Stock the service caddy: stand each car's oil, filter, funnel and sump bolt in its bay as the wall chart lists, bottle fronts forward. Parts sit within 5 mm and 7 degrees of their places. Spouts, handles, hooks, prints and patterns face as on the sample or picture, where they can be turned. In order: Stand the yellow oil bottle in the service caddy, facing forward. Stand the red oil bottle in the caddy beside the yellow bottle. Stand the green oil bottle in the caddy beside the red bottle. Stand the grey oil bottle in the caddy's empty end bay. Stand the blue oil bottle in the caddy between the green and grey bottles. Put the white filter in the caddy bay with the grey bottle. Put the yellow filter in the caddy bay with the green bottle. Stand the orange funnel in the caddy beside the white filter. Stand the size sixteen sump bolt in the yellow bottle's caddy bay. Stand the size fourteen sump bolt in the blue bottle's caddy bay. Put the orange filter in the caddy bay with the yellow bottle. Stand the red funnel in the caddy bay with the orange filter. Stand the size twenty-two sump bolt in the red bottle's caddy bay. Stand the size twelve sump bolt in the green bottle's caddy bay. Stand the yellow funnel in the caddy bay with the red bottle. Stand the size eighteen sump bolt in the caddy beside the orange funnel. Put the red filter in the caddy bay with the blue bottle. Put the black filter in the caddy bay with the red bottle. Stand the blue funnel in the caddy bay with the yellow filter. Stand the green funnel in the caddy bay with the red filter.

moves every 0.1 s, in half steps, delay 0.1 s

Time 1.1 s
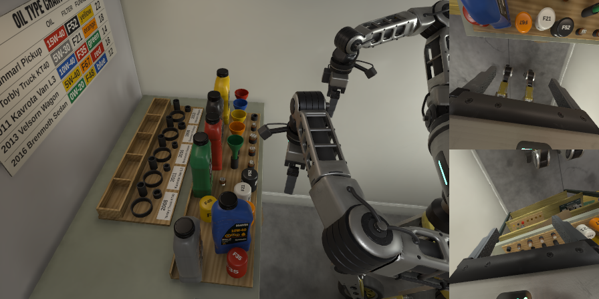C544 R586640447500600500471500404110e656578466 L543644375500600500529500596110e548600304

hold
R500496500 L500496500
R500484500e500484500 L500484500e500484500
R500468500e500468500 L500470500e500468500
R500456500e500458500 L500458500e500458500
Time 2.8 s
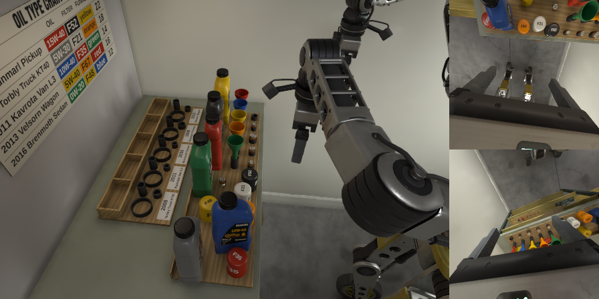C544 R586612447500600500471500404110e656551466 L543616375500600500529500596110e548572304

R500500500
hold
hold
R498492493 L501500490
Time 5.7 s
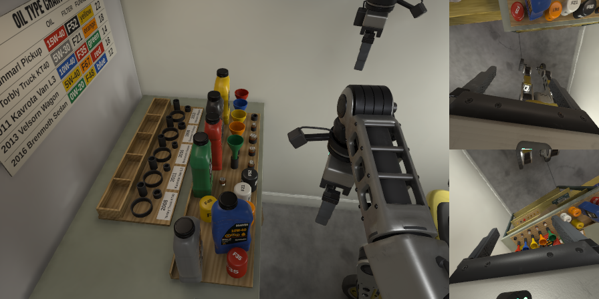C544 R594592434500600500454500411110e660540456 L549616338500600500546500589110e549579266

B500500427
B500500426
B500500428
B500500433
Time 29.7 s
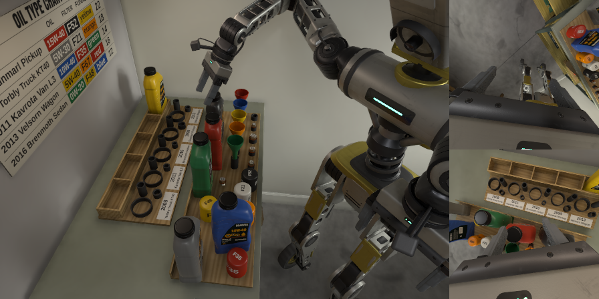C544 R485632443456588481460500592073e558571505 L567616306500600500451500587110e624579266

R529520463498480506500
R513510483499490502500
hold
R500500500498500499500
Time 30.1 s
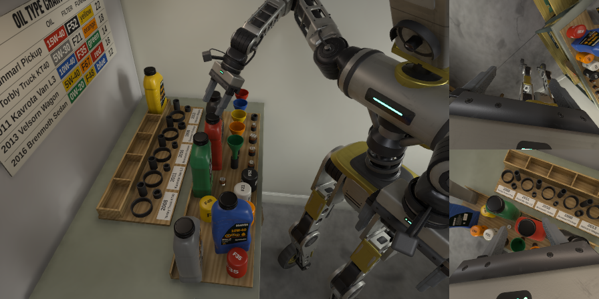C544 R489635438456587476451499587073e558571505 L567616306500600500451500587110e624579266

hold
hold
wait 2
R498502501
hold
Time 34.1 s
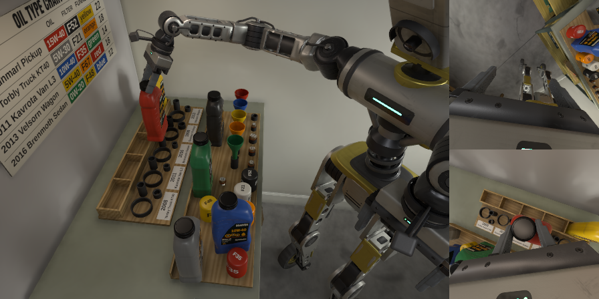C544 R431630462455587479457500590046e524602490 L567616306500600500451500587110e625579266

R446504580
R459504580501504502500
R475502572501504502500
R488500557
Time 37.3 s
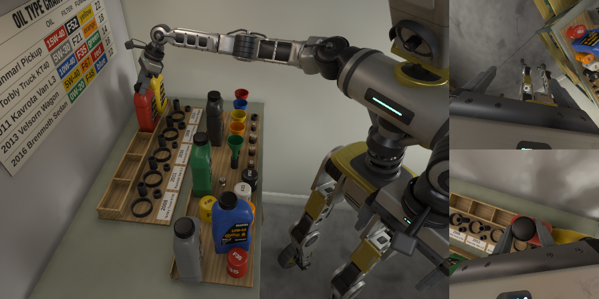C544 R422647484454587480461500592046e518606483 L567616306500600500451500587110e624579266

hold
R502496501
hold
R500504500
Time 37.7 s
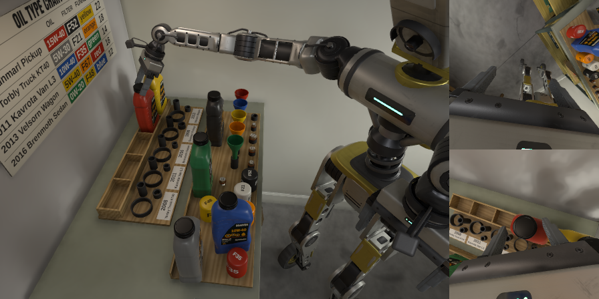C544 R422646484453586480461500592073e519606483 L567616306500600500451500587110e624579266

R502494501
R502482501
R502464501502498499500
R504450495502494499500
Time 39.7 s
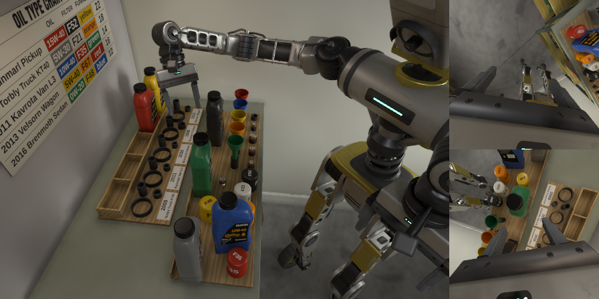C544 R472630425520592467410504457073e517606481 L567616306500600500451500587110e624579266

R541520449483458495500
R525518470488476497500
R512510487494490498500
R503502497498496499500
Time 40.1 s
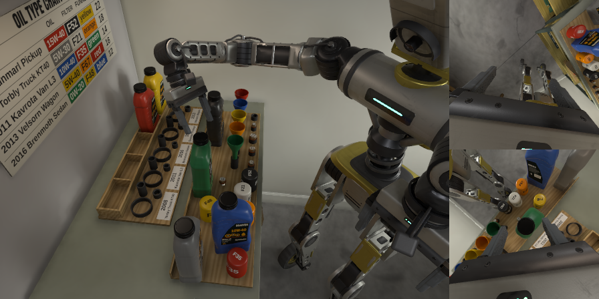C544 R482634413534587465428501430073e515609477 L567616306500600500451500587110e624579266

hold
hold
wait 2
R500502500
hold
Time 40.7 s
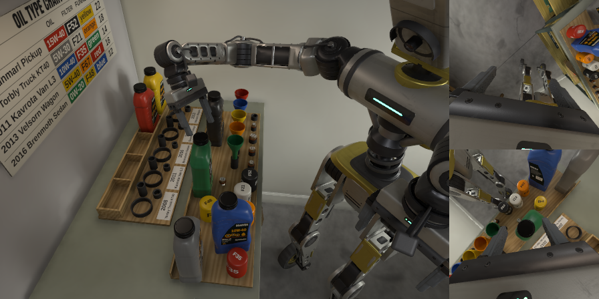C544 R482635413535587465430500429073e515609477 L567616306500600500451500587110e624579266

hold
hold
R499508502
R499518504
R499530504
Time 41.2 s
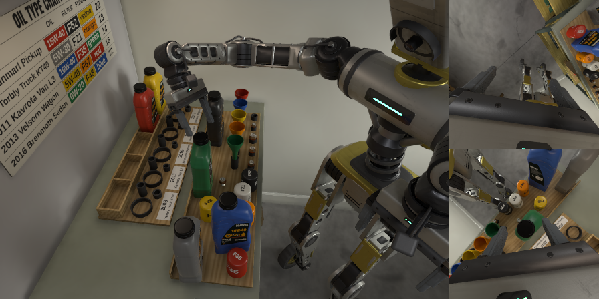C544 R482636413535587465430500429073e515609477 L567616306500600500451500587110e624579266

R499538502500502500500
R502542501
R500538500
R500528500
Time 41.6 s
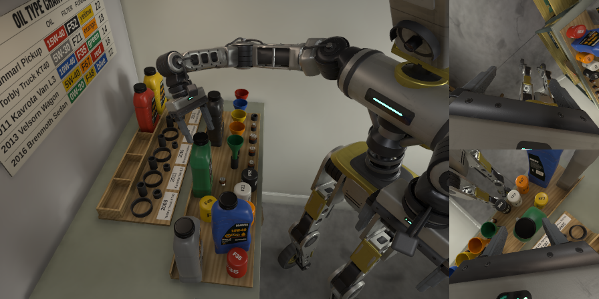C544 R482645413535587465429500429073e517611479 L567616306500600500451500587110e624579266

R500518500
R500508500
hold
hold
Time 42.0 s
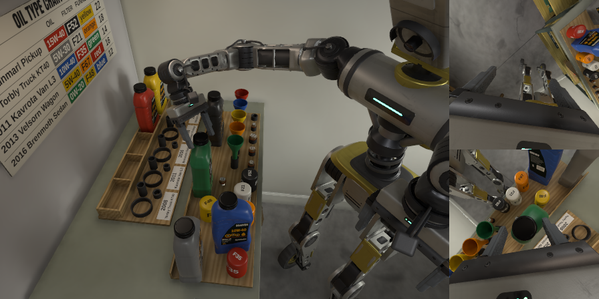C544 R482648413535587465429500429073e517612479 L567616306500600500451500587110e624579266

R500500500500500500460
R500500500500500500460
R500500500500500500460
R500500500500500500490
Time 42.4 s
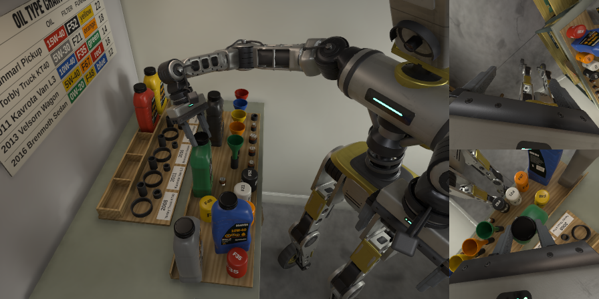C544 R482648413535587465429500430046e517612479 L567616306500600500451500587110e624579266

R500496500500500500490
R500486500500500500490
R500472500500506500500
R496458499498514501500
R494456500498522501500
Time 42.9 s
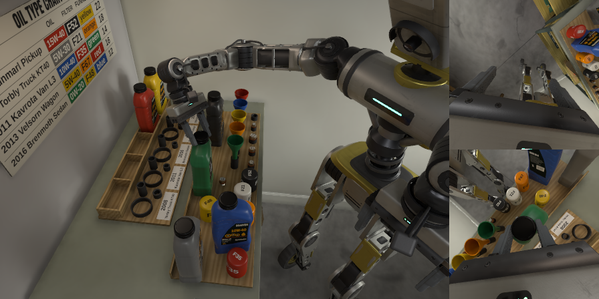C544 R482646413535587465428501431046e517612479 L567616306500600500451500587110e624579266

R489456503498530499500
R481460507498536501500
R479466509498538501500
R478474510498538499500
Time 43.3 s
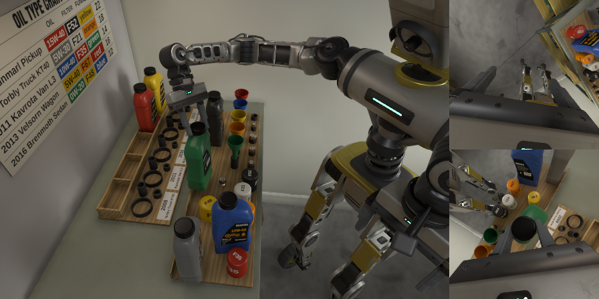C544 R480638414526587458414500448046e519608483 L567616306500600500451500587110e624579266

R474476511498536499500
R473478513500536500500
R471480513500538500500
R471482515498538501500
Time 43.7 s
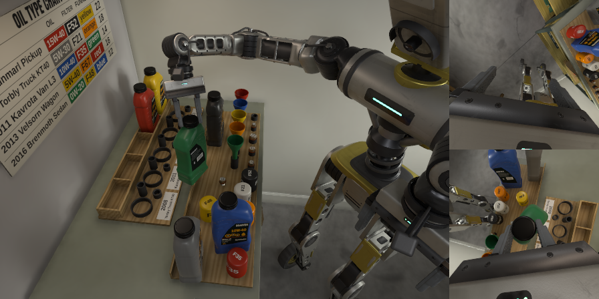C544 R474633417513587452403501475046e521605486 L567616306500600500451500587110e624579266

R470484516498538501500
R472484517500538500500
R473484515500536500500
R470484516498536501500
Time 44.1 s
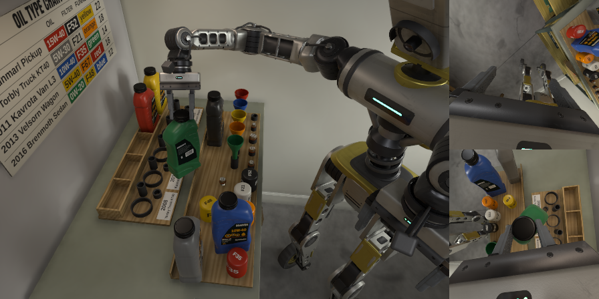C544 R467631420498587450400500505046e524603489 L567616306500600500451500587110e624579266

R470486518498538501500
R470488518500538500500
R470488518500536500500
R470488518498536501500
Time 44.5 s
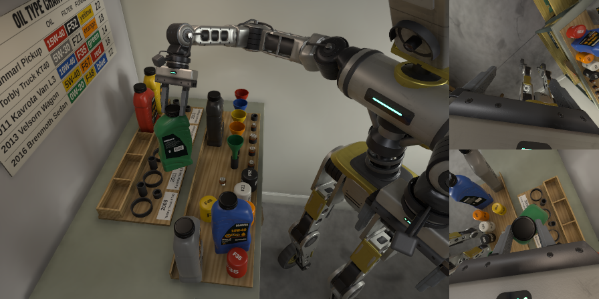C544 R461629424484587453406500533046e525601491 L567616306500600500451500587110e624579266

R472490519498538501500
R472490519500538500500
R470490518500538500500
R470492518499538502500
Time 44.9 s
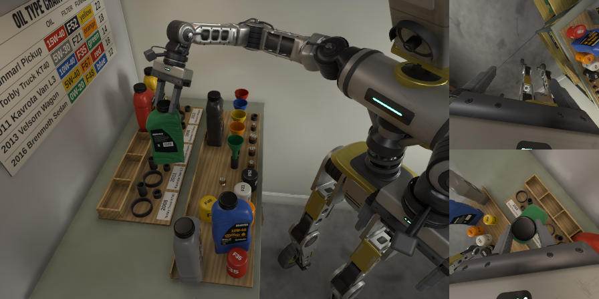C544 R454628428471587460419500559046e525600491 L567616306500600500451500587110e624579266

R471492521499536502500
R473490521500536500500
R474492520498538499500
R472492519498538501500
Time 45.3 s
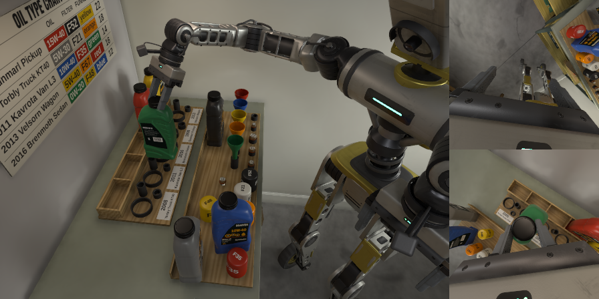C544 R446627433460587471443500582046e523601489 L567616306500600500451500587110e624579266

R473494521499536502500
R473494521499536502500
R474494520499538502500
R473492521499538502500
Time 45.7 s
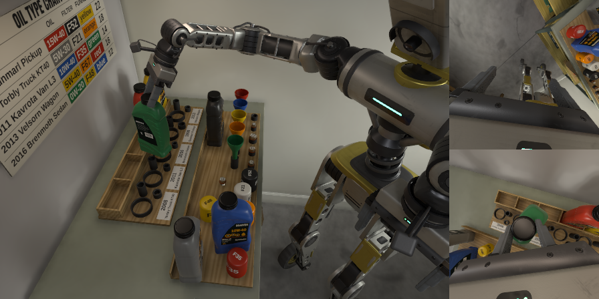C544 R440627437454587482465501594046e521602487 L567616306500600500451500587110e624579266

R474494520500536500500
R473496521500536500500
R476498520499538502500
R476496520499538502500
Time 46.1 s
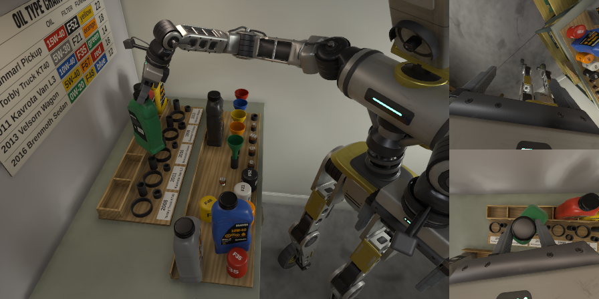C544 R434627442451587496494501600046e517604482 L567616306500600500451500587110e624579266

R477496521500536500500
R476496520501536502500
R476498520501538502500
R477498521499538502500
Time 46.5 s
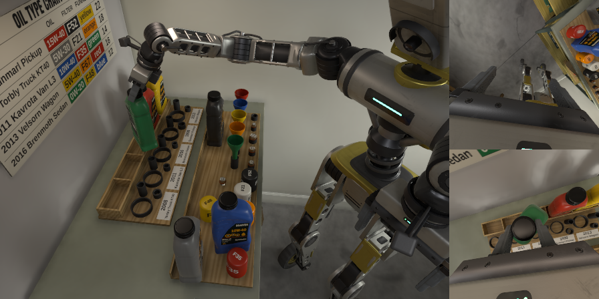C544 R428628447452587511523501597046e513605476 L567616306500600500451500587110e624579266

R477500521500536500500
R478502519500536500500
R479502517499538502500
R480506517501538502500
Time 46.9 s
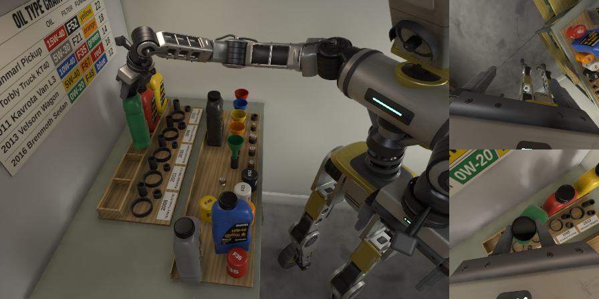C544 R422630451457587524550501587046e508604467 L567616306500600500451500587110e624579266

R485510516502536501500
R490508512500530500500
R494506507500522500500
R499502504502514501500e496488486
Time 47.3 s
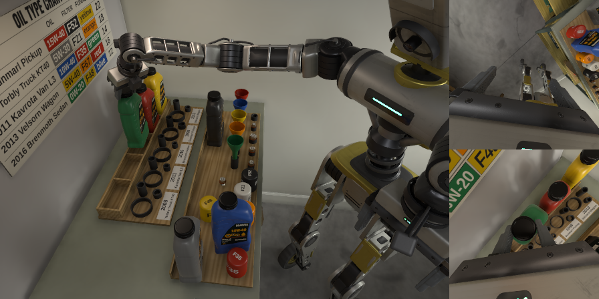C544 R419633455465587535571501570046e504603458 L567616306500600500451500587110e624579266

hold
hold
hold
hold
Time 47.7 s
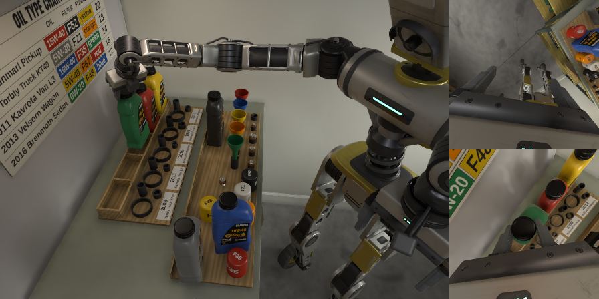C544 R418634455468587537576500565046e504601456 L567616306500600500451500587110e624579266

hold
hold
R502492499
R502492499502500501500
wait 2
R501502498
R501512498
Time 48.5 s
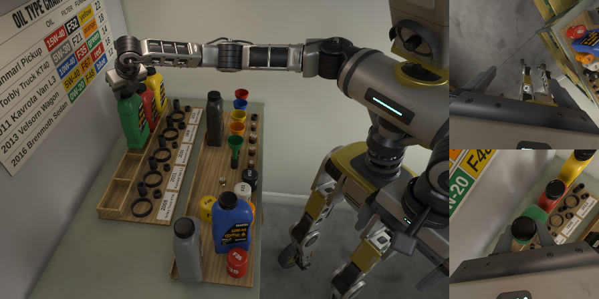C544 R418634455467587537576500565046e504601456 L567616306500600500451500587110e625579266

R502524499
R502530499
R502534499
R502532499502502501500
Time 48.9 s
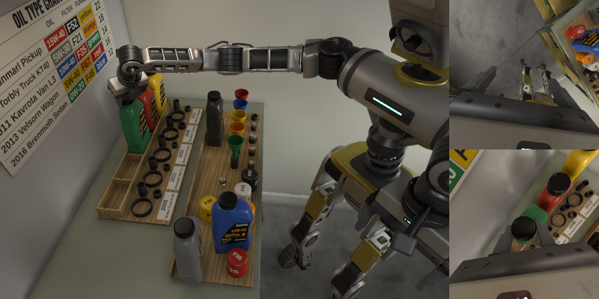C544 R418641455467587537576500565046e504604456 L567616306500600500451500587110e625579266

R502526499
R502516499502500501500
R502506499
hold
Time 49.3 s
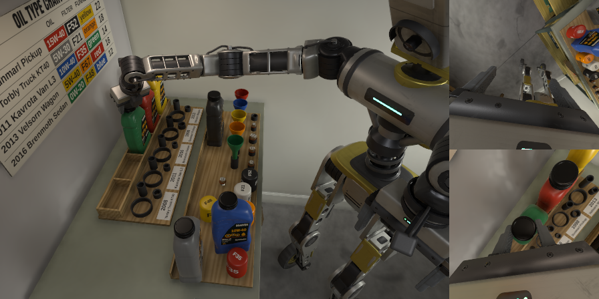C544 R418647455468587538576500565046e504607456 L567616306500600500451500587110e624579266

hold
R501496498500500500527
hold
hold
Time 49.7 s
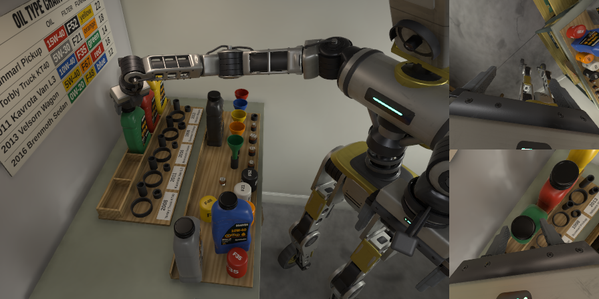C544 R418647455467587538576500565073e504607456 L567616306500600500451500587110e624579266

hold
hold
R502492501
R502480501
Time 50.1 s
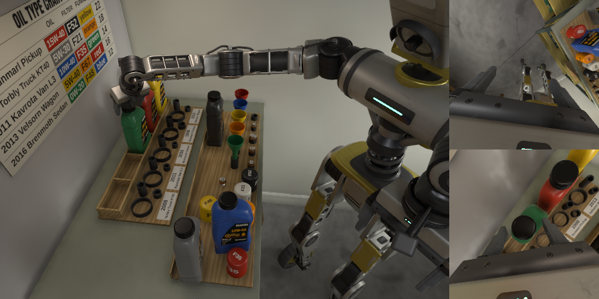C544 R418646455468587538576500565073e504607456 L567616306500600500451500587110e624579266

R500464500
R501452496500498500500
R509448482500494500500
R519452462498490499500
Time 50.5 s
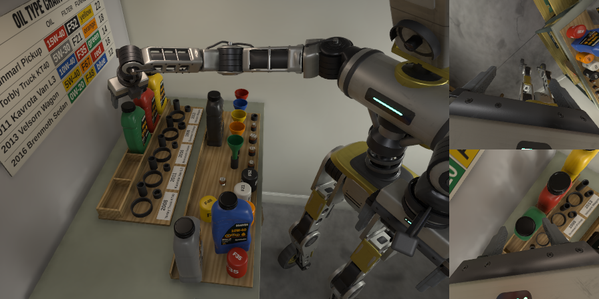C544 R419637453467587537575500567073e504603457 L567616306500600500451500587110e624579266

R531464436498482499500
R541478414498478499500
R546488405498476499500
R547494401498474499500
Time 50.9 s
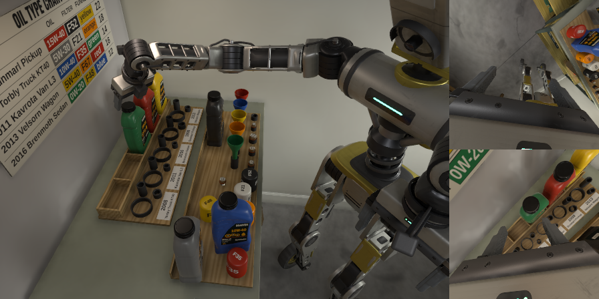C544 R427631436461587530563502577073e505605459 L567616306500600500451500587110e624579266

R548496399498474501500e496500493
R548498399498476501500
R547498401498476501500
R548500399499474502500
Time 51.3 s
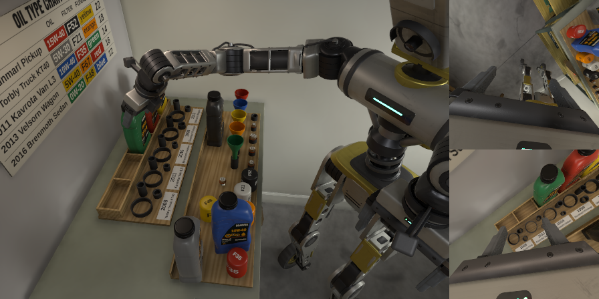C544 R436630417455587522549503587073e505605458 L567616306500600500451500587110e624579266

R548500399499474502500e490494468
R548500399499476502500e491490466
R547498401501476504500
R547500401500476506500
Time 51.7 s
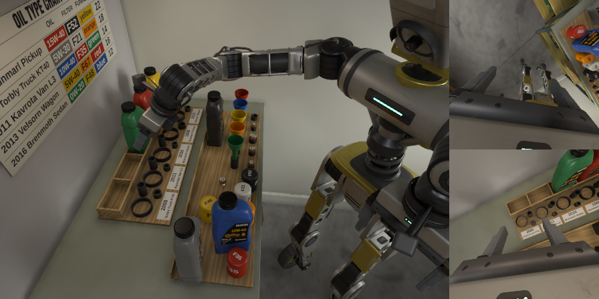C544 R448630391449585512529504596073e502605448 L567616306500600500451500587110e624579266

R545502401500476506500e493492452
R547502401501476504500e494488448
R547504401502476507500e498496443
R547506401502476507500e501502438
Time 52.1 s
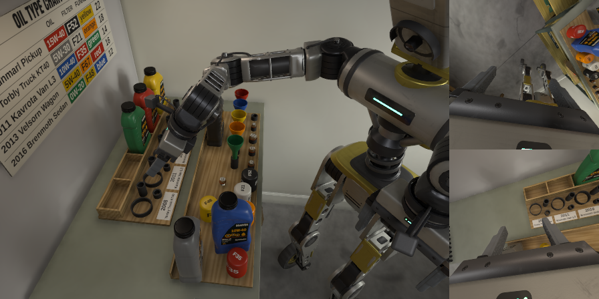C544 R457630372444583504513504599073e501604439 L567616306500600500451500587110e624579266

R547508401502476507500e504502435
R546510403502476509500
R543516408504478509500
R538520417504480509500
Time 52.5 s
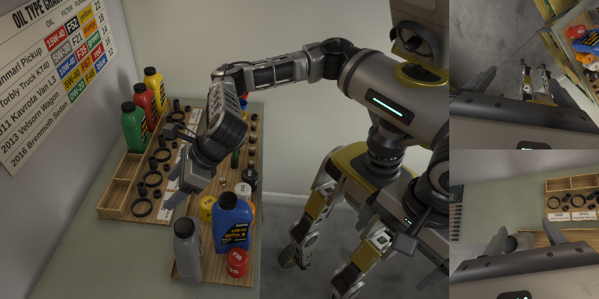C544 R468632350439579495495502600073e502605425 L567616306500600500451500587110e624579266

R530520440502484507500
R518518466501490504500
R507510483
hold
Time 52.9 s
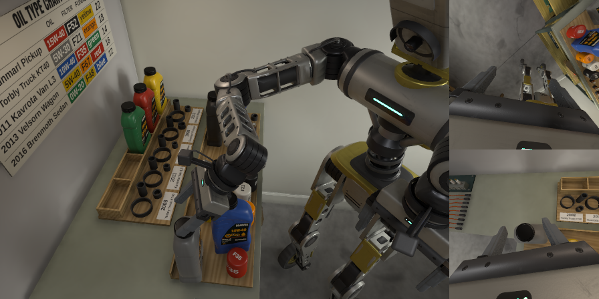C544 R473636339436576490485500599073e505606415 L567616306500600500451500587110e624579266

hold
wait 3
R499500502
hold
hold
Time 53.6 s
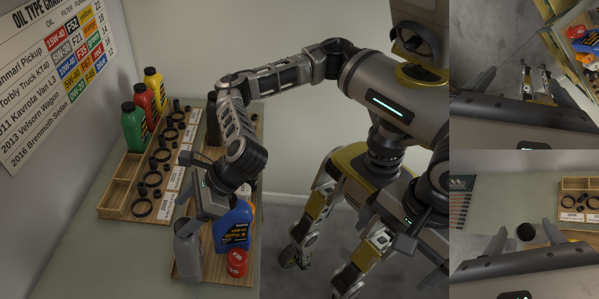C544 R473636338436576490485500599073e505606415 L567616306500600500451500587110e624579266

hold
R501508498500498500500
R501516498
R501526498
R501534498
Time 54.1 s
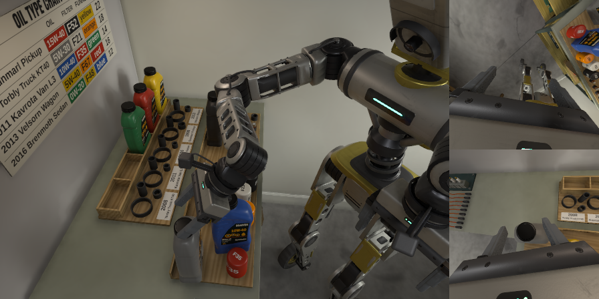C544 R473638338436576490484500599073e505608415 L567616306500600500451500587110e624579266

R502538499
R502534499
R500526500
R500516500
